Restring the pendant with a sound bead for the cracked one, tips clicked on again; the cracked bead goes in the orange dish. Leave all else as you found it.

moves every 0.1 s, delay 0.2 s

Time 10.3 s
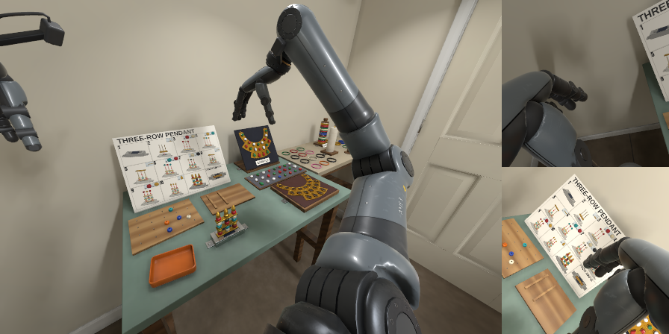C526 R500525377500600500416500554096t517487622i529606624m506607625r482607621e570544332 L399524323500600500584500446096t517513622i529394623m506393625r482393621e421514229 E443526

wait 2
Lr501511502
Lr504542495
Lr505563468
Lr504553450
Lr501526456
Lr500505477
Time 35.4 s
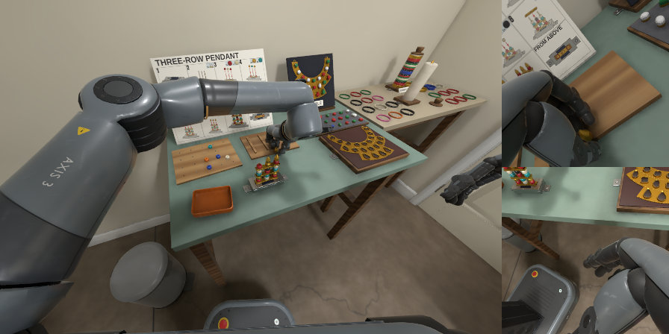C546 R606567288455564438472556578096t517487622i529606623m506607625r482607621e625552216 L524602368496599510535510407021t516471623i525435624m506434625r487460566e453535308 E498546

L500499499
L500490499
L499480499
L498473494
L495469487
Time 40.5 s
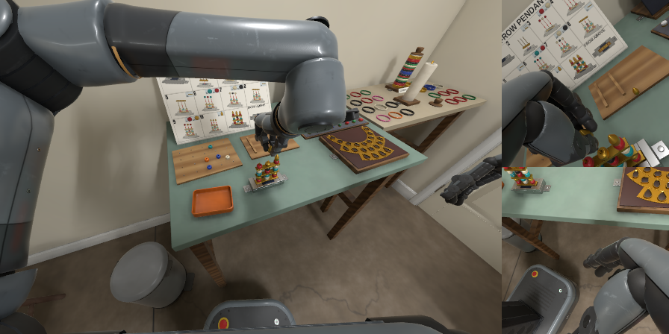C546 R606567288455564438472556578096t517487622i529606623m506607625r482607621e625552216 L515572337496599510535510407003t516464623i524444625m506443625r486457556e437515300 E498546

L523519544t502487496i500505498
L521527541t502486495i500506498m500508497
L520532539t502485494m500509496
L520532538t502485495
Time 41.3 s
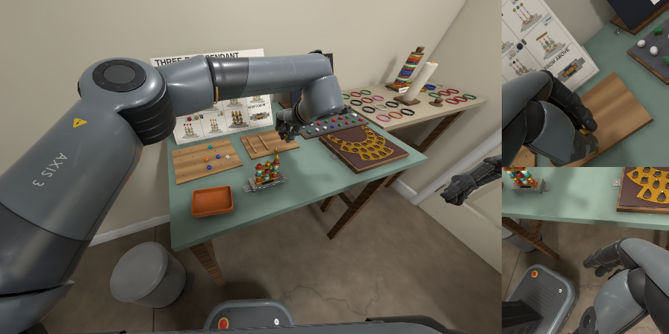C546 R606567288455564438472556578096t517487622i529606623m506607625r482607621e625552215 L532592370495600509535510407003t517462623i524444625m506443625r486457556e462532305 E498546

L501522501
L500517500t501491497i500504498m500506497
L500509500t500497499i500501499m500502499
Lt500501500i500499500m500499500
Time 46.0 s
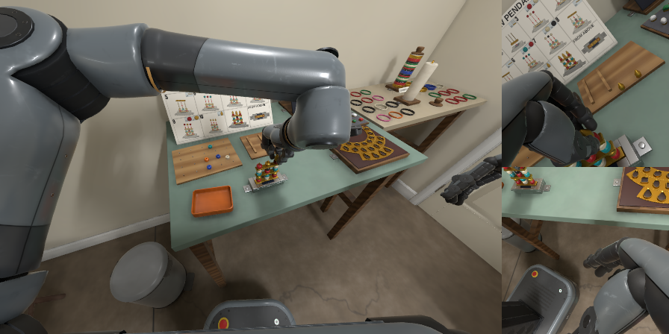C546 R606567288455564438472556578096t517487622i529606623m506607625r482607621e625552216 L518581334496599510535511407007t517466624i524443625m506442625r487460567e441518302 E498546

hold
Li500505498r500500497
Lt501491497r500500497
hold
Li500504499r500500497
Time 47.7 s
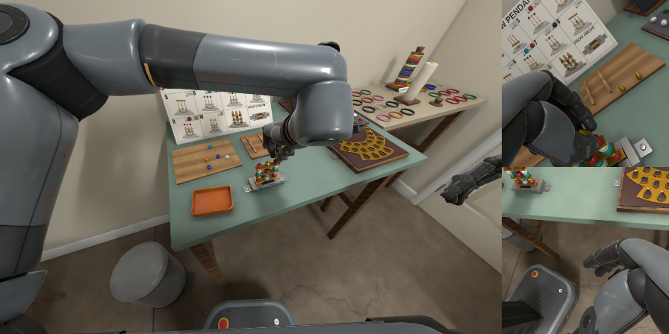C546 R606567288455564438472556578096t517487622i529606623m506607625r482607621e625552216 L518578334496599510535510407003t517464623i524444624m506444625r486458556e441517302 E498546

L519498533
L523509540t501490497
L524517541t501488496i500504499m500507497
L524521541t501487496i500505499
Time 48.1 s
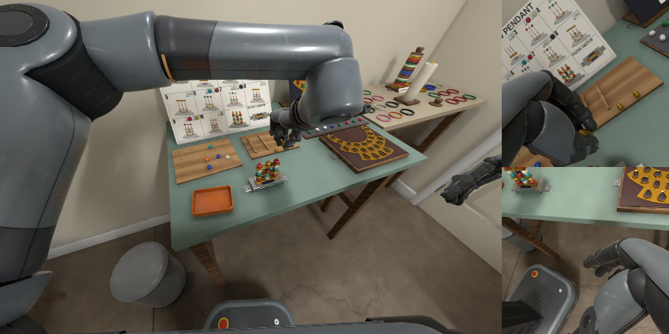C546 R606567288455564438472556578096t517487622i529606623m506607625r482607621e625552216 L525576346496599509535510407003t517463623i524444624m506444625r486457556e448519303 E498546

L523523540t501486495i500506498m500508496
L523523540
L523523539m500509496
L521522536
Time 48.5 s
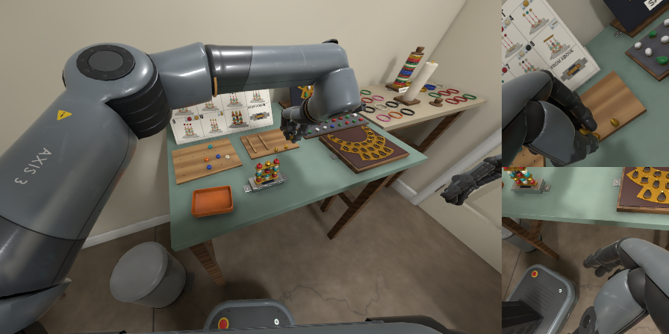C546 R606567288455564438472556578096t517487622i529606623m506607625r482607621e625552216 L535586364496600509535510407003t517463623i524444624m506444625r486457556e463528304 E498546

L517522529
L510523517
L504524506
L501521501t501490496i500505498m500508496
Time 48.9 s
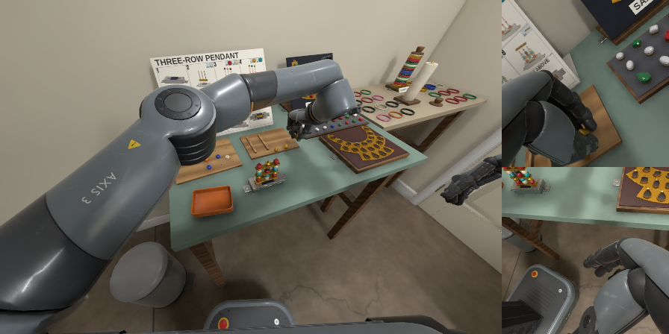C546 R606567288455564438472556578096t517487622i529606623m506607625r482607621e625552216 L542595376496600509535510407002t517463623i524444624m506444625r486457556e476539302 E498546

L499516500t500494498i500503499m500505497
L500508500t500498500i500501500m500502500
Lt500499500i500499500m500499500
Lt500500499i500498500m500498500
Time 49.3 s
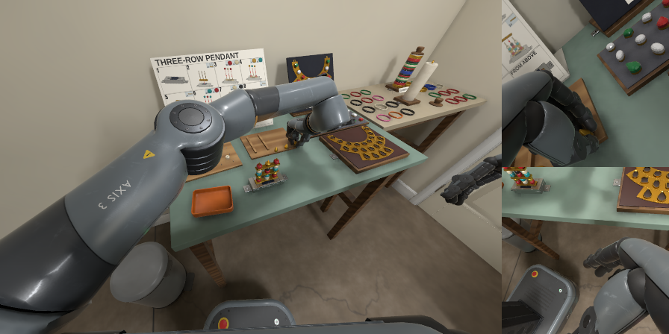C546 R606567288455564438472556578096t517487622i529606623m506607625r482607621e625552216 L542602376496599510535510407004t517464623i524444624m506444625r486457556e477542302 E498546

Lt500501499i500498500m500498500
Lt500502500i500497500m500498500
Lt500506500i501494500m500493500r500501502
Lt500507501i501493501m500491500r500501505
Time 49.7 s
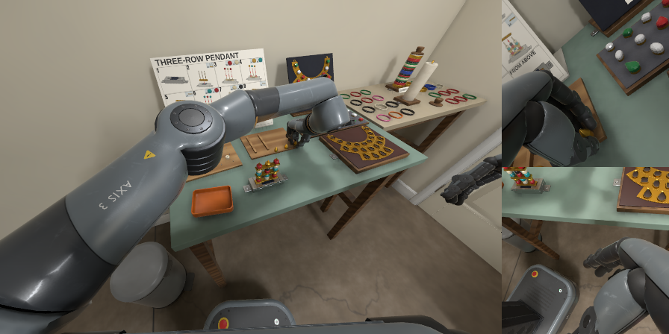C546 R606567288455564438472556578096t517487622i529606623m506607625r482607621e625552216 L542602376496599510535511407008t517466623i525441624m506442625r486457556e477542302 E498546

Lt500505501i500495501r500500506
Lm500498500r500501505
Lr500501505
Lr500501504
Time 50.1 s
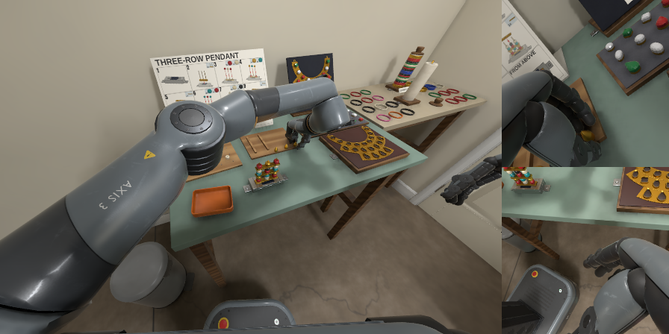C546 R606567288455564438472556578096t517487622i529606623m506607625r482607621e625552216 L542602376496599510535511407022t517472624i525435625m506433625r487458562e477542302 E498546

hold
Lr500500502
hold
L500498500t500501500i500499500m500499500
L500489500
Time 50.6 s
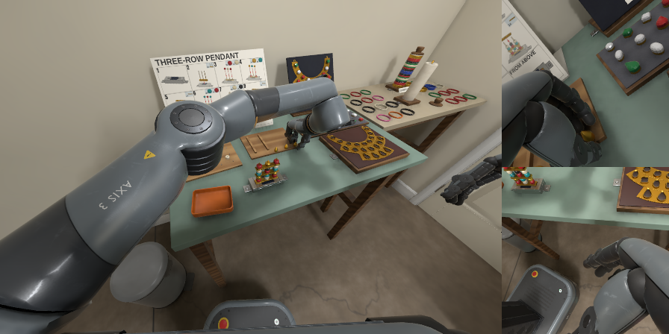C546 R606567288455564438472556578096t517487622i529606623m506607625r482607621e625552216 L542602376496599510535511407021t517472624i525435625m506434625r487459567e477542302 E498546

L499479498
L494474492
L487473484
L479474474
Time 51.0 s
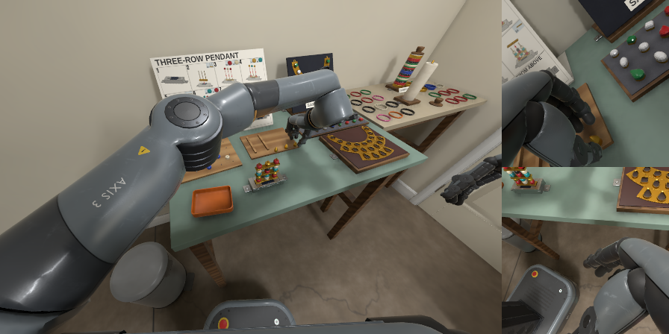C546 R606567288455564438472556578096t517487622i529606623m506607625r482607621e625552216 L541595375496599510535511407023t517473624i525434625m506433625r487459567e474537302 E498546

L472475465
L469476461
L469476461
L469477460e460482497
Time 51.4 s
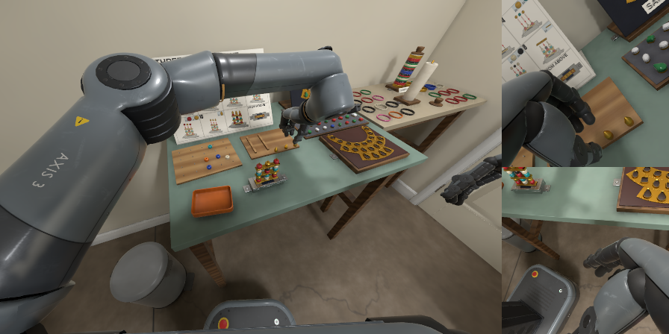C546 R606567288455564438472556578096t517487622i529606623m506607625r482607621e625552216 L529583359497599511535511407023t517473624i525434625m506433625r487459567e457525304 E498546

L468480460e462484495
L467486460
L467492459
L468498460
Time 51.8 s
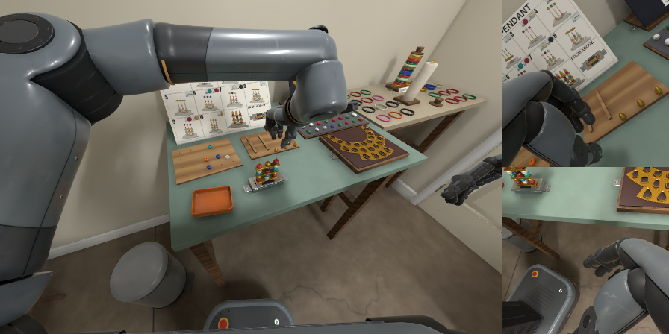C546 R606567288455564438472556578096t517487622i529606623m506607625r482607621e625552216 L517576344497599511535511407023t517473624i525434625m506433625r487459567e440518302 E498546

L472503464
L482512477
L492520490
L498521497
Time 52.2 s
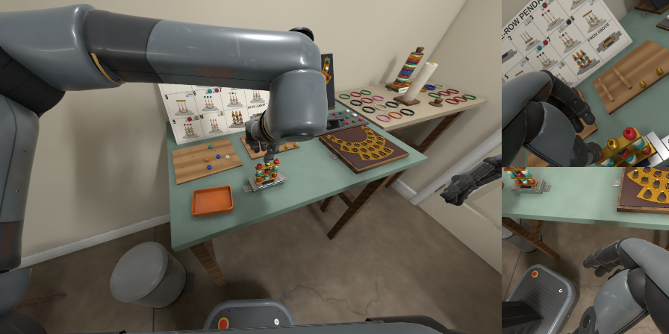C546 R606567288455564438472556578096t517487622i529606623m506607625r482607621e626552216 L506577330497599511535511407023t517473624i525434625m506433625r487459567e429516299 E498546

L500516499
L500509499
hold
hold
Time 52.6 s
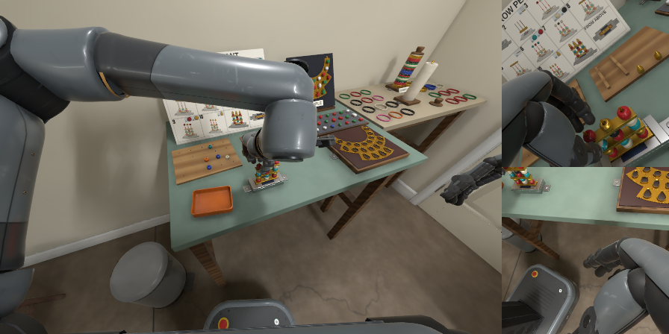C546 R606567288455564438472556578096t517487622i529606623m506607625r482607621e625552216 L505584329496599510535511407023t517473624i525434625m506433625r487459567e429518300 E498546

Lt500496500i500504500m500504500
Lt500493500i499506500m500506500
Li499506500
Lt500494500i499507500m500506500
Lt500494500i499507500m500506500
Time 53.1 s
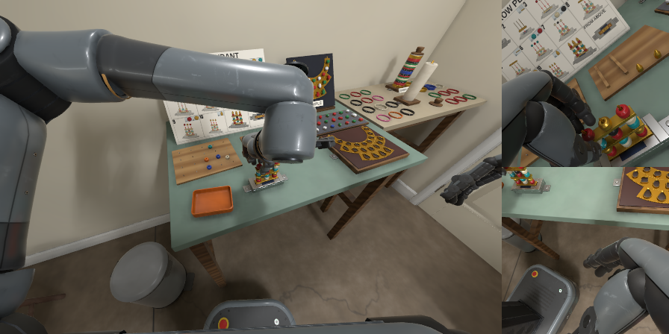C546 R606567288455564438472556578096t517487622i529606623m506607625r482607621e625552216 L506584329496599510535510407015t517469624i525438625m506437625r487459567e429518300 E498546

Lt500499499i500503499m500503499
Lt501495498i500503498r500500499
Lt501491497i500504498m500503498r500500497
L500500500
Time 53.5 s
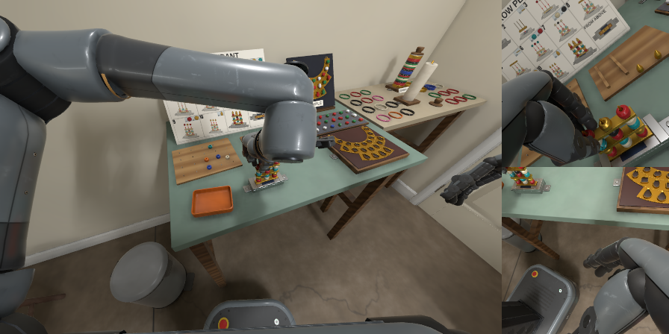C546 R606567288455564438472556578096t517487622i529606623m506607625r482607621e625552216 L506584329496599510535511407009t516467624i524442625m506441625r487459567e429518300 E498546

Lr500500497
Lr500500497
Lr500500497
Lr500500497
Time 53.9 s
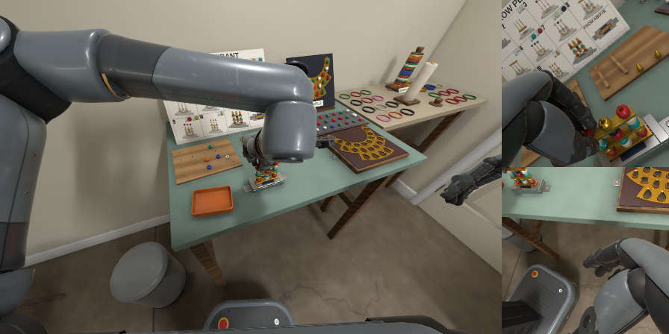C546 R606567288455564438472556578096t517487622i529606623m506607625r482607621e625552216 L506584329496599510535510407008t516465624i524442625m506440625r487459563e429518300 E498546

L500499500
L500493500m500504498r500499497
L500485501
L501479504
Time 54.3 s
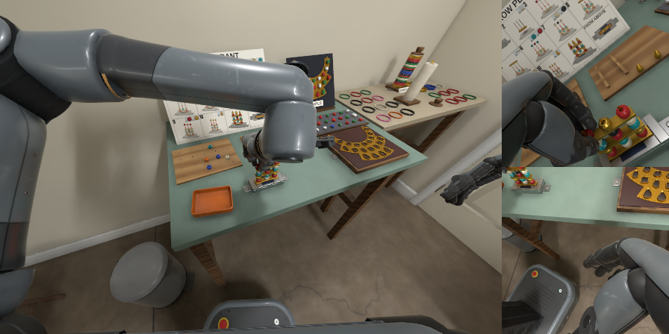C546 R606567288455564438472556578096t517487622i529606623m506607625r482607621e625552216 L506583329496599510535510407008t516465624i524442625m506440625r487459560e429518300 E498546

L502478510
L504487526
L506500540
L507514545
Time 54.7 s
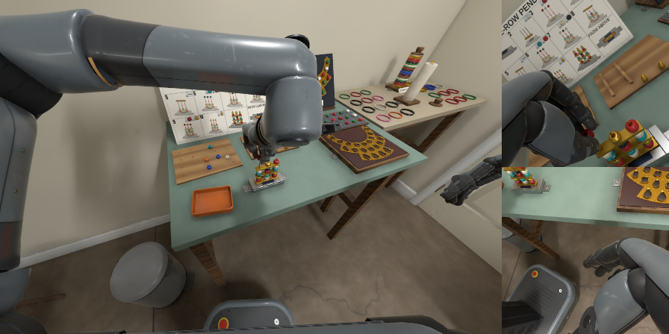C546 R606567288455564438472556578096t517487622i529606623m506607625r482607621e625552216 L506575333496599510535511407008t516465624i524442625m506441625r487458558e429516299 E498546

L507522543
L506529541
L506532538
L505531533
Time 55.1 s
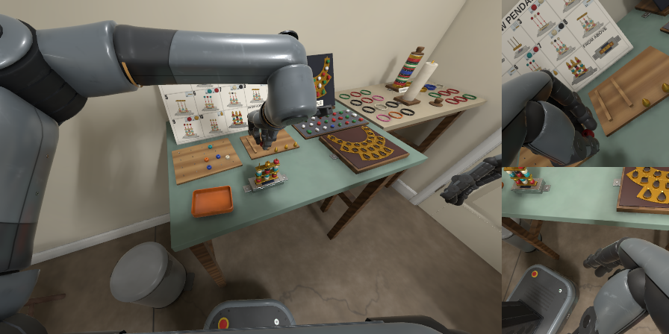C546 R606567288455564438472556578096t517487622i529606623m506607625r482607621e625552215 L509581351496599509535510407008t516465624i524442625m506441625r487458558e435522303 E498546

L504529528
L503527516
L501526505
L500521500
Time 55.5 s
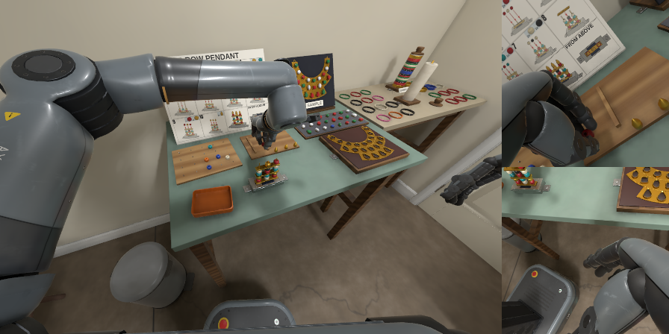C546 R606567288455564438472556578096t517487622i529606623m506607625r482607621e625552215 L511594364496599509535510407008t516465624i524442625m506441625r487458558e440530306 E498546

L500515499t501494498i500503499m500502499r500499499
L500508500t500498500i500501500m500501500r500499500
Lt500501500i500499500m500499500r500501500
Lt500501500i500498500m500499500r500501501
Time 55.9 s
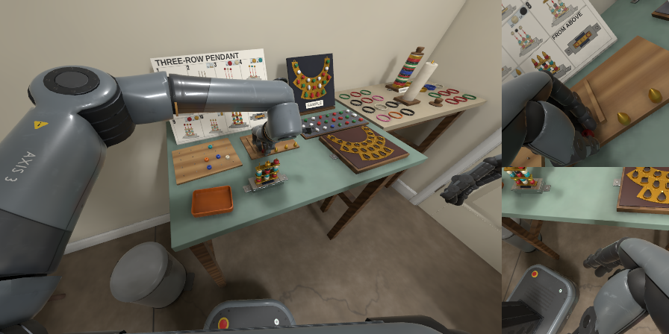C546 R606567288455564438472556578096t517487622i529606623m506607625r482607621e625552216 L511602365496599510535510407008t516466624i524442625m506440625r487458558e441533307 E498546

Lt500502500i500497500m500498500
Lt500502500i500497500m500497500
Lt500506500i501492500m500494500r500500501
Li501491500m500494500r500501504
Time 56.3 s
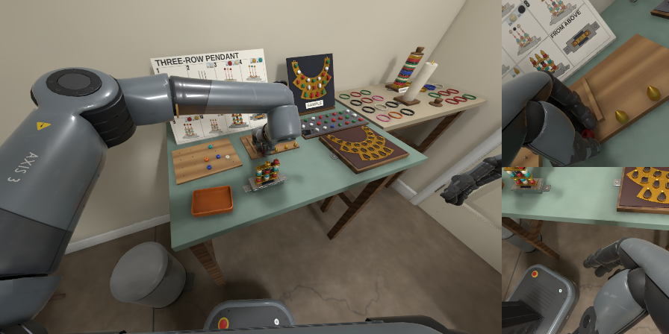C546 R606567288455564438472556578096t517487622i529606623m506607625r482607621e625552216 L512602365496599510535511407012t516468624i525440625m506439625r487459558e441533308 E498546

Lt501504500m500497500r500501506
Li500498500r500501506
Li500501500r500500504
hold
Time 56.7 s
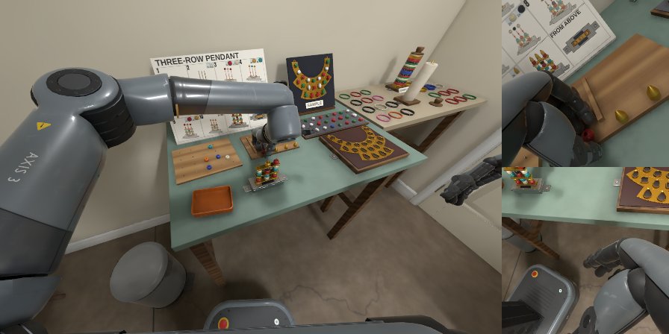C546 R606567288455564438472556578096t517487622i529606623m506607625r482607621e625552216 L511602365496599510535510407024t516473624i525431625m506433625r487460563e441533307 E498546

Lr500500501
Lr500500501
hold
L500498500
L500489500
L499479498
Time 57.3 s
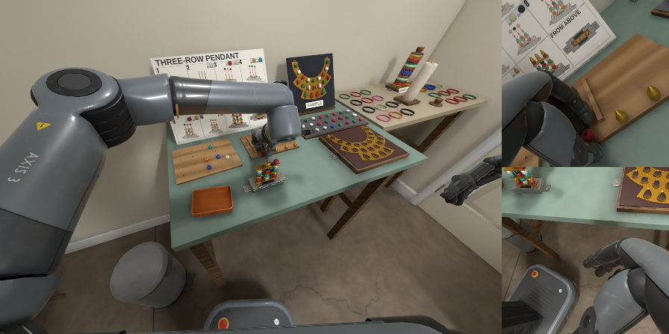C546 R606567288455564438472556578096t517487622i529606623m506607625r482607621e625552216 L512602365496599510535510407024t517473624i525433625m506433625r487460566e441533307 E498546

L500471491
L500467483
L500465473
L500465463
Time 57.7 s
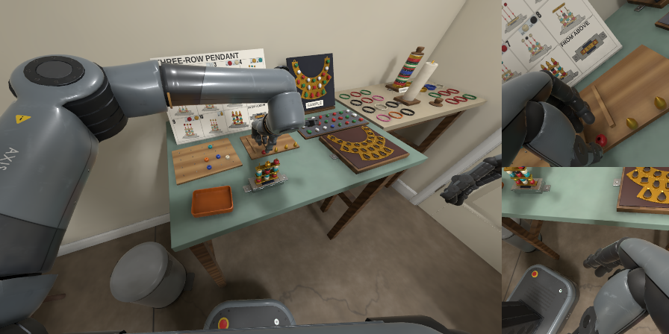C546 R606567288455564438472556578096t517487622i529606623m506607625r482607621e625552216 L511591361496599510535511407024t517473624i525433625m506433625r487460566e438527306 E498546

L500466458
L501471455
L501483454
L500496457
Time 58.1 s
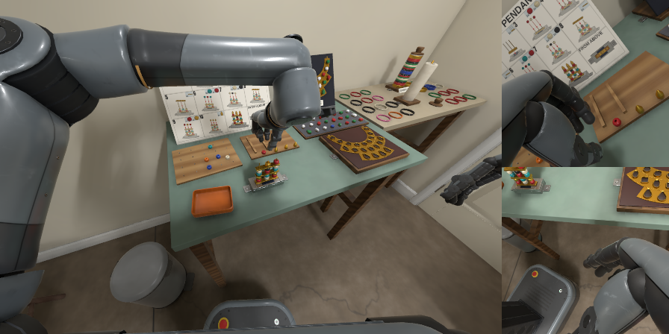C546 R606567288455564438472556578096t517487622i529606623m506607625r482607621e625552216 L512577344497599510535511407024t517473624i525433625m506433625r487460566e435518301 E498546

L500510471
L500520487
L500522496
L500516500
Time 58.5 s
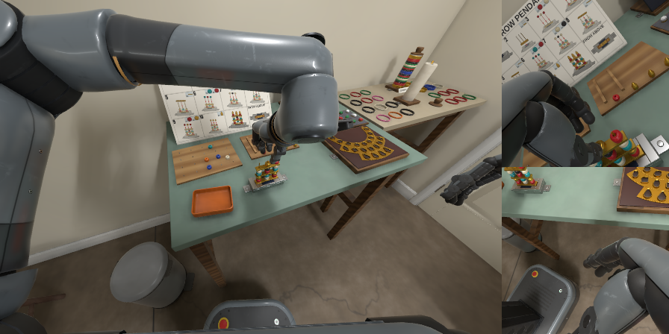C546 R606567288455564438472556578096t517487622i529606623m506607625r482607621e625552216 L512579332496599510535511407024t517473624i525433625m506433625r487460566e435517301 E498546

L500509500
L500503499
hold
Lt500496500i500503500m500503500
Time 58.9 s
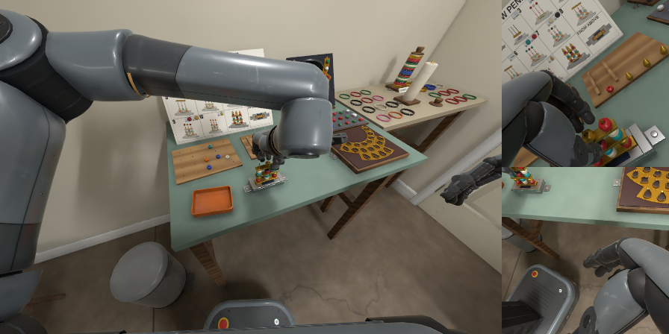C546 R606567288455564438472556578096t517487622i529606623m506607625r482607621e625552216 L512584331496599510535511407024t517473624i525433625m506433625r487460566e435519302 E498546

Lt500494500i500505500m500505500
Lt500494500i499505500m500505500
Lt500494500i499506500m500506500
Lt500494500i499506500m500506500
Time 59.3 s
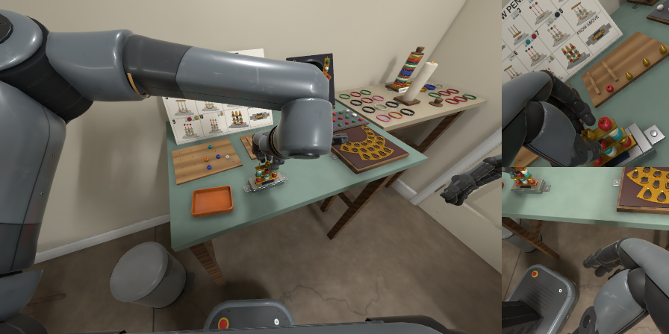C546 R606567288455564438472556578096t517487622i529606623m506607625r482607621e625552216 L512584331496599510535510407015t517469624i525437625m506438625r487460566e435518302 E498546

Lt500494500i499506500m500506500
Lt500497499i500502499m500502499
Lt500493498i500502499m500503498r500500499
Lt501490496i500503498m500504497r500500497
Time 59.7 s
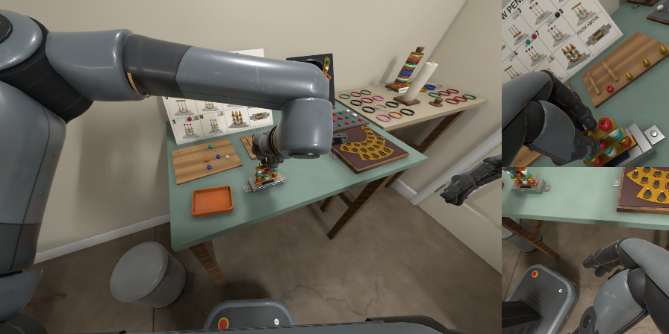C546 R606567288455564438472556578096t517487622i529606623m506607625r482607621e625552216 L512584331496599510535511407009t517466625i525441625m506441626r487460566e435518302 E498546

hold
Lt501492497r500500497
Lt500493498m500505498r500500497
hold
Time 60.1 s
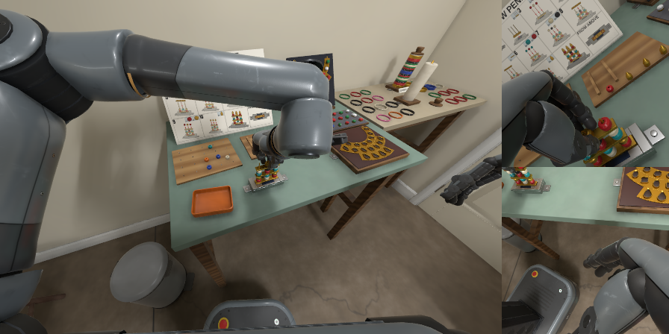C546 R606567288455564438472556578096t517487622i529606623m506607625r482607621e625552216 L512584331496599510535510407007t517464623i525442624m506440625r487460563e435518302 E498546

L500498500r500500497
L500492500
L500484501r500500497
L502479506
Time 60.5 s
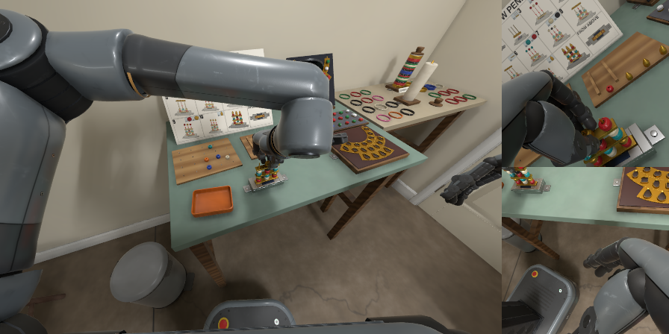C546 R606567288455564438472556578096t517487622i529606623m506607625r482607621e625552216 L512582331496599510535511407007t517465624i525442624m506440625r487460560e435518301 E498546

L505479514
L511488529r500499499
L517500541
L519513546
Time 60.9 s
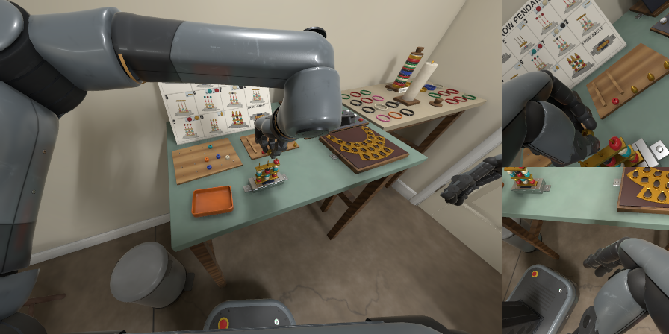C546 R606567288455564438472556578096t517487622i529606623m506607625r482607621e625552216 L514575338496599510535510407007t517465624i525442624m506440625r487459558e437516301 E498546

L518522545
L516528543
L515531541
L514530537
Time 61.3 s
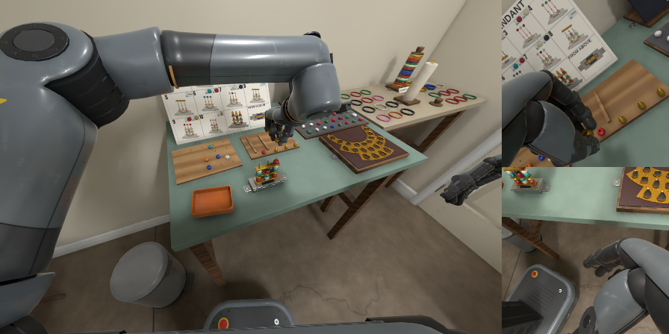C546 R606567288455564438472556578096t517487622i529606623m506607625r482607621e625552216 L522583357496600509535510407007t517465624i525442624m506440625r487459558e448523305 E498546

L513528532
L508527520
L503527508
L500523501
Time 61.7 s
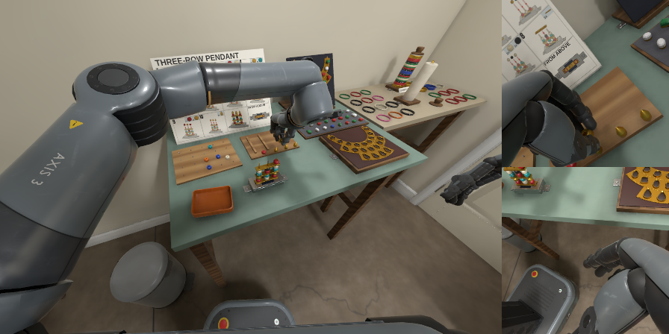C546 R606567288455564438472556578096t517487622i529606623m506607625r482607621e625552215 L527595370496600509535510407007t517465624i525442624m506440625r487459558e457533306 E498546

L500516500t500494499i500502500m500504499r500499500
L500509499t500498500i500501500m500501500
Lt500501500i500499500m500499500r500501500
Lm500498500r500501500
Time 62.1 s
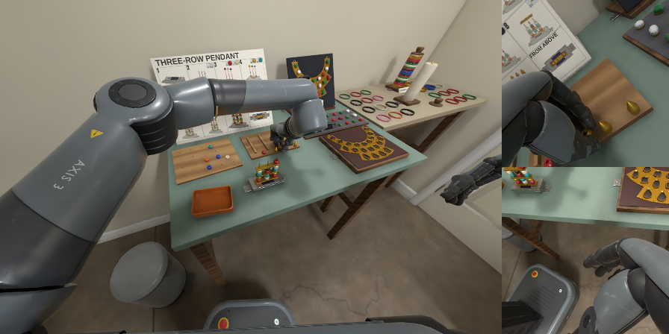C546 R606567288455564438472556578096t517487622i529606623m506607625r482607621e625552216 L527602371496599510535511407008t517465624i525442625m506440625r487458557e458536307 E498546

Lt500502500i500498500m500498500
Lt500502500i500497500m500497500
Lt500506499i501493500m500494500r500500501
Lt500506499i501492500m500492500r500501505
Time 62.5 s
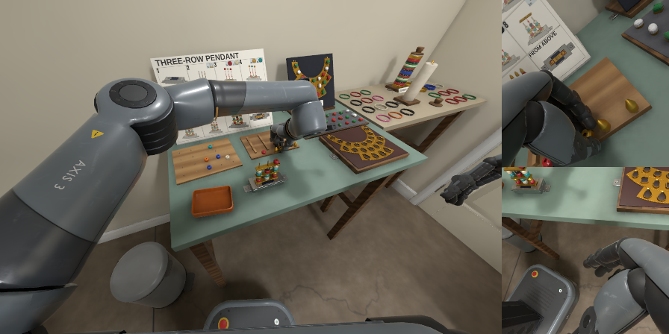C546 R606567288455564438472556578096t517487622i529606623m506607625r482607621e625552216 L527602370496599510535511407012t517467624i525440624m506439625r487459558e458536307 E498546

Li500495500m500493500
Lm500497500r500501506
Lm500501500r500500505
hold
